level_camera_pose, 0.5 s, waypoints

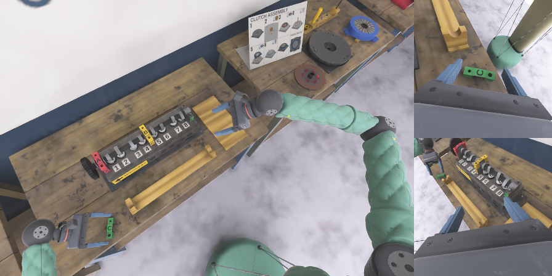R 98 726 385, -78 62 -6, -9 -1 100, 90. L -319 931 6, 81 58 7, 8 0 -100, 90. Base. Camera 983, 7 91 40, 100 -8 0
R525681346422562494491499600090 L420733251581558507508500400090 B500500500

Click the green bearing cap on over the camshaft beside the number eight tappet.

R525681347422562493491499600090 L421733252
